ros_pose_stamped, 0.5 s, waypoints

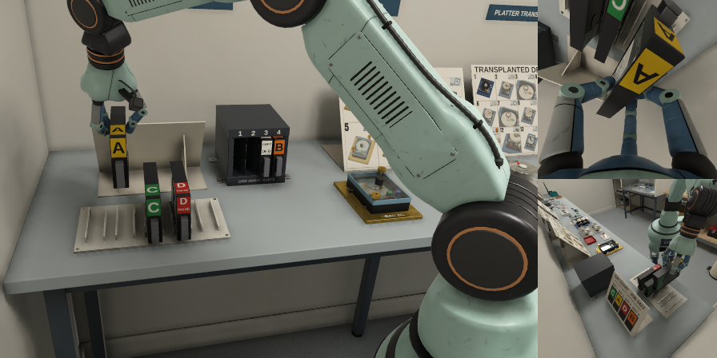R 630 -199 226, 19 -28 -94, 84 54 1, 18, tips 0 -27 147, 5 10 141, -6 10 141. Camera 111 519 560, 24 -86 -45, -95 -30 7
pose: {position: {x: 0.6296, y: -0.1992, z: 0.2255}, orientation: {x: 0.472, y: 0.865, z: -0.079, w: 0.153}}
gripper: {position: 0.0179}
thumb: {thumb_x: 0.0000, thumb_y: -0.0274, thumb_z: 0.1465}
index: {index_x: 0.0054, index_y: 0.0103, index_z: 0.1411}
middle: {middle_x: -0.0056, middle_y: 0.0104, middle_z: 0.1410}

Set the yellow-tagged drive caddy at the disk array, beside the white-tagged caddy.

pose: {position: {x: 0.5300, y: -0.2766, z: 0.2241}, orientation: {x: 0.472, y: 0.865, z: -0.081, w: 0.151}}
gripper: {position: 0.0199}
thumb: {thumb_x: 0.0000, thumb_y: 0.0114, thumb_z: 0.1235}
index: {index_x: -0.0186, index_y: -0.0108, index_z: 0.1150}
middle: {middle_x: 0.0182, middle_y: -0.0108, middle_z: 0.1160}
